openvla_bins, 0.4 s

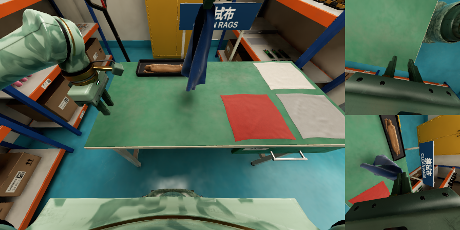R 88 -281 283, 0 -14 99, 0 -99 -14, 2. L -221 -26 393, 1 56 83, 2 83 -56, 30. Base. Head 0 56. Camera 1264, 0 -56 -83

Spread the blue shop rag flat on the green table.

128 128 128 128 128 128 0 128 128 128 128 128 128 70 128 128 128 128 128
